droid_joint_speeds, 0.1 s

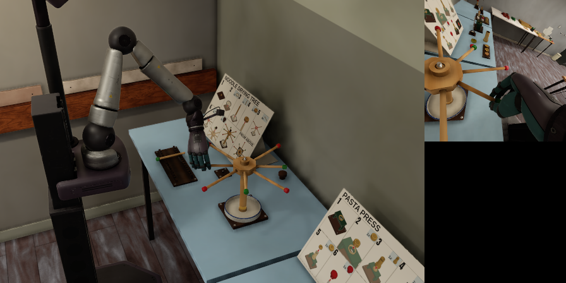R joints -42 31 -43 117 -25 46 133, 442 -85 1002, 19 -6 -98, -31 -95 0, 7, tips 14 36 124, 21 56 126, 3 60 125, -12 50 118, -28 66 109. Torso joints 740. Base. Camera 14 -1545 2115, 24 80 -55, 96 -30 0

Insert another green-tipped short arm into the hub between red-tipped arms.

[0.13, -0.18, -0.19, 0.33, -0.53, -0.72, -0.39, 1.00, 0.000, 0.000, 0.000, 0.000, 0.000, 0.000, 0.011, 0.021, 0.006, 0.000, 0.000, 0.000, 0.000, 0.000, 0.000, 0.000, 0.000, 0.000, 0.00]
